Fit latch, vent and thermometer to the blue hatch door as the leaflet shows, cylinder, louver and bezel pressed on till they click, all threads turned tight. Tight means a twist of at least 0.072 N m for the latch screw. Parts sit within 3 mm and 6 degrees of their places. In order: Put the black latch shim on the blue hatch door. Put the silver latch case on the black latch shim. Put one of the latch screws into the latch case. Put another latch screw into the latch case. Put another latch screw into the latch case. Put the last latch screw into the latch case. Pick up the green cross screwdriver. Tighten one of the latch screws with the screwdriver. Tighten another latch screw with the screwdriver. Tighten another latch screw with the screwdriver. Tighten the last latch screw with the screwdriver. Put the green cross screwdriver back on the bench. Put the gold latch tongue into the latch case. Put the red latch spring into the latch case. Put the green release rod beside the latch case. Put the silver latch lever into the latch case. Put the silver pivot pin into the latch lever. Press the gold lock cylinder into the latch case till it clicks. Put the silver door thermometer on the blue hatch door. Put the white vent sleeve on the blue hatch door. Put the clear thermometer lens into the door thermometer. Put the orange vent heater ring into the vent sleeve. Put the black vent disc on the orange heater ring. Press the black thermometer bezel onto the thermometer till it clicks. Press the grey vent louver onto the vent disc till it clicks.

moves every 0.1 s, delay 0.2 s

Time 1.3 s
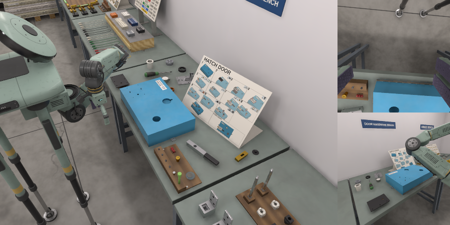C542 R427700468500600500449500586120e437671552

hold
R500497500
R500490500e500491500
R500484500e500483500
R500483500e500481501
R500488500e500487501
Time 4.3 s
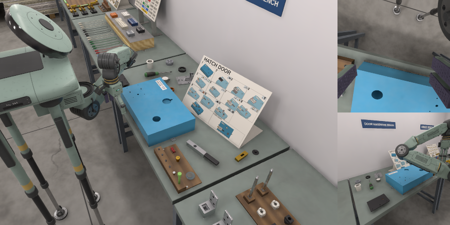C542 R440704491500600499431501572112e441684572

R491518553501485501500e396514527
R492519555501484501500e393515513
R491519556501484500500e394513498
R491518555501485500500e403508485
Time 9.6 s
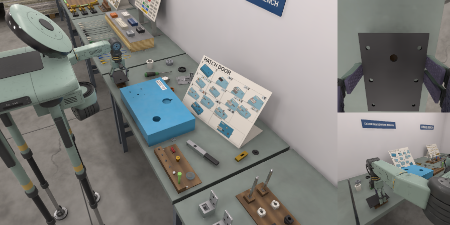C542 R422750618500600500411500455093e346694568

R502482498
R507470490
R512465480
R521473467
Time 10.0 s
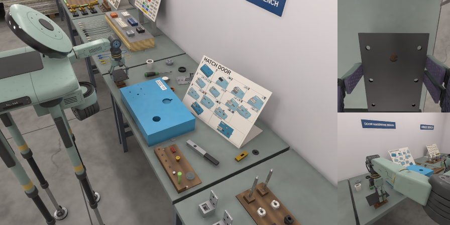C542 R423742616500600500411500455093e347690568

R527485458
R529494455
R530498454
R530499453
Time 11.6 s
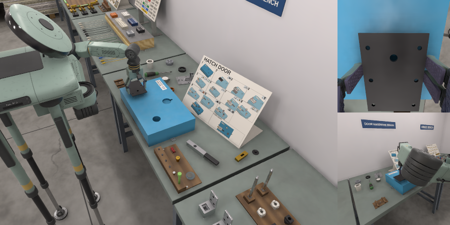C542 R456733563500600500410500456093e367679575

R499502500500500499500
R499504500
R499505500
R500505500499501500500
R500504500
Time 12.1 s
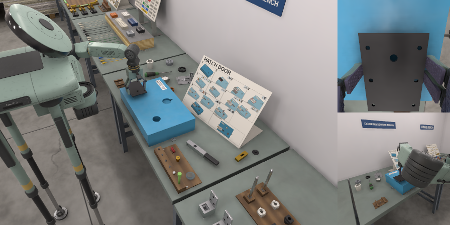C542 R456734563501600500410501456093e366680575

R500504500500500500500
R500505500
R500505500
R500505500
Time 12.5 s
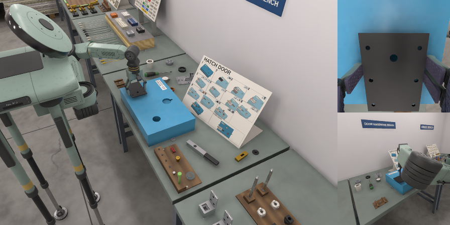C542 R456736563501600500410500457093e366681576

R500505500
R500505500
R500500500
hold
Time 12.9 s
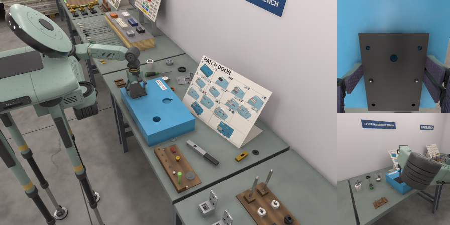C542 R456737563500600500410500456093e366682576

hold
hold
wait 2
R499500500500500500513
hold
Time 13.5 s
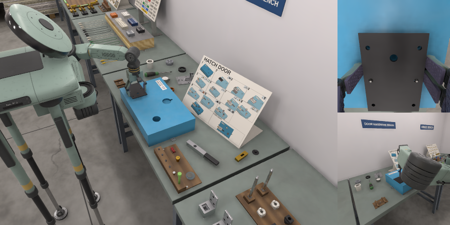C542 R456737563500600500410500457093e366682576

hold
hold
hold
hold
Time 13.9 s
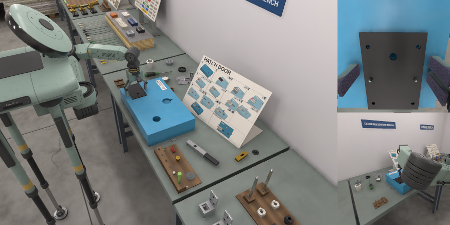C542 R455737563500600500410500457106e366682576

R500495500
R500486500
R501479502500497500460
R502477506500492500460
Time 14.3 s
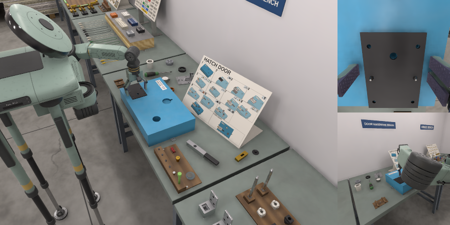C542 R455734563500600500410500457106e366681576

R504482511500483500460
R506492517500474500460e505495500
R508499521500469500460e508503504
R509502521500467500467e507498502
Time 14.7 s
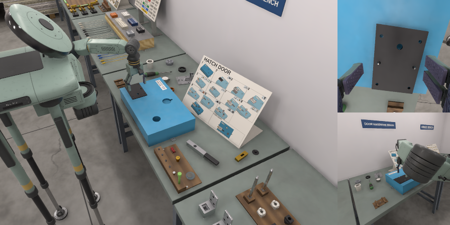C542 R457727568501600500424500435087e367676574

R509502521500466500500e508501504
R508501521500467500500e508506506
R508502522500467500500e508501503
R508501522501467500500e508496501
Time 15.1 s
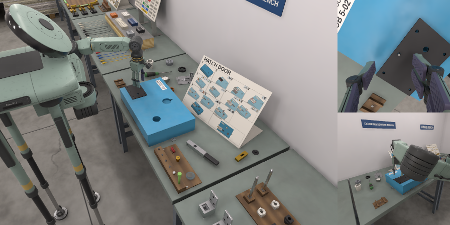C542 R461728577500600499465499406054e371678576

R508501521501467500500e509504505
R508501521501467500500e509505505
R508502521500467500500
R508501521500468500500
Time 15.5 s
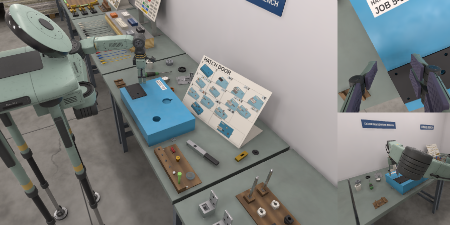C542 R465728587500600500516500401054e375678578

R508501521501467500500e510500503
R508501521501467500500e510508506
R508502522500467500500e511504504
R508502521500467500500e511497501
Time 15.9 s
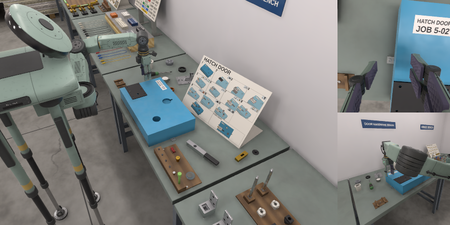C542 R468729595500600500557500418054e379677579

R508501520501467500500
R508501521501467500500
R508501521501467500500
R508501522501467500500e514504504
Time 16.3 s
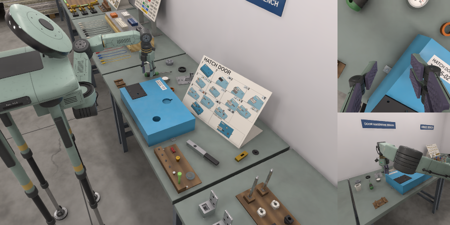C542 R472729605500600500592500462054e386677580

R509501521500467500500e514511506
R508502522500466500500e515509505
R508502522501466500500e515500501
R508501521501467500500e516498500
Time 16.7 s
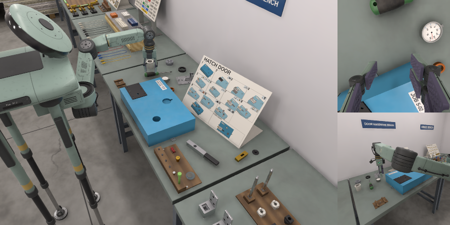C542 R476730615500600499599500512054e392679582

R508501521501467500500
R508501521500467500500
R508501521500467499500
R508502521501468500500
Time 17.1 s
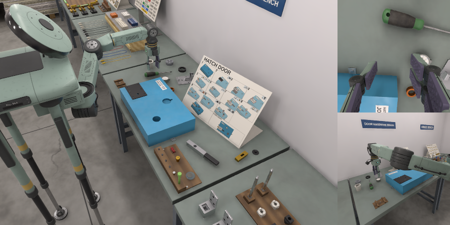C542 R479731624500600499580501560054e401679582

R509502522501467500500
R509501521501467500500
R508501521501466500500
R508501521501467500500
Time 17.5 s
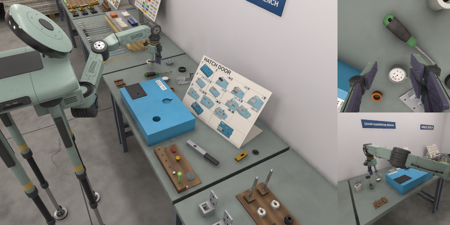C542 R483731634500600499541501591054e410681581

R508501520501469500500
R507502517501474500500
R505501513500480500500
R503500509500486500500
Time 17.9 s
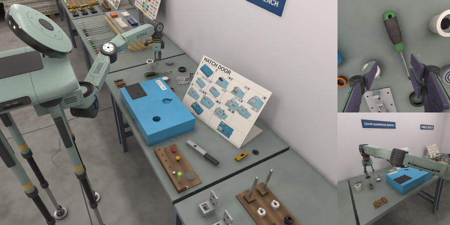C542 R487732642500600500496500600054e422684580

R502500505501492500500
R501501502
hold
R500500500500500500500
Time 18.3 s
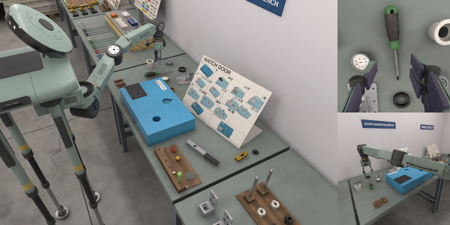C542 R488732645500600500482500598054e427685579

hold
R500500500
B502498500
B508493500
B517485500
B526477500
B533471500
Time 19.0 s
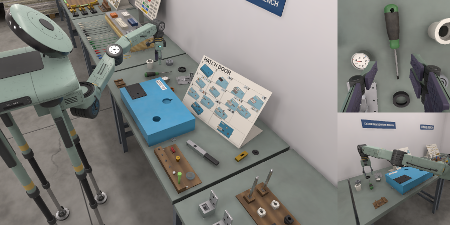C542 R490732644500600500482500598054e431685578

B539466501
B542463501
B543463501
B543463500
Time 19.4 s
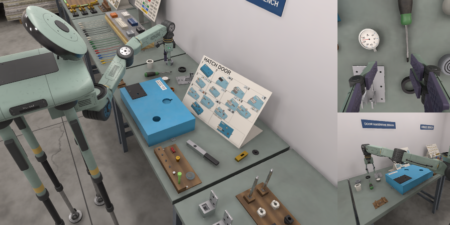C542 R510732639500600500482500598054e452685572

B539466500
B535469500
B529474501
B522481501
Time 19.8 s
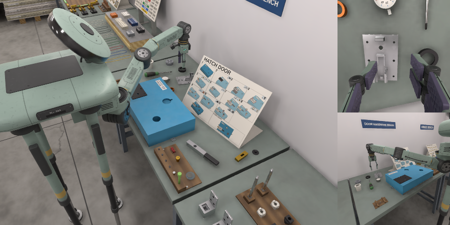C542 R533732633500600500482500598054e475685567

B514488500
hold
hold
hold
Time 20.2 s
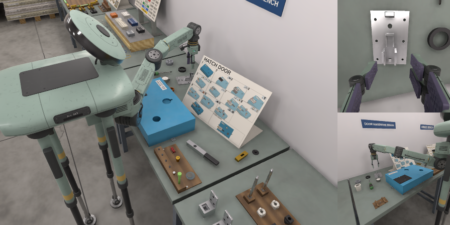C542 R544732630500600500482500598054e484685564

hold
hold
hold
hold
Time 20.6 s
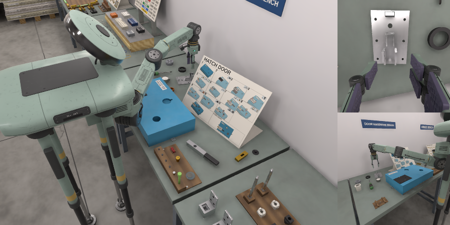C542 R543732630500600500482500598054e483685565

R502504497
R504508494
R504511495
R503514497
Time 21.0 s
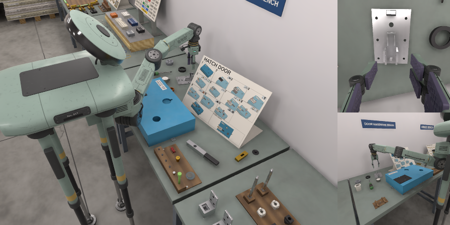C542 R544734629500600500482500598054e482685565

R501513498
R500509499
hold
hold
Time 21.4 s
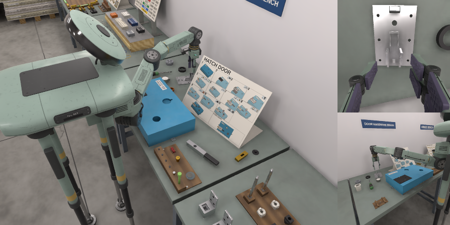C542 R545739628500600500482500598054e480687566

hold
R500506500
R500514500500501500500
R500520501
R500520500
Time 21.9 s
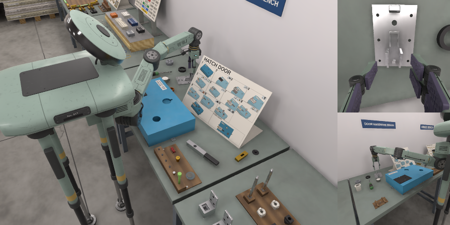C542 R545741628500600500482500598054e479688567

R500518500
R500513500
R500510500
R500507500
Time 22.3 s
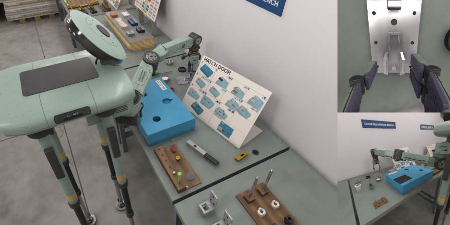C542 R545749628500600500483500599054e478691568

R500504500
hold
hold
R500499500501500500471
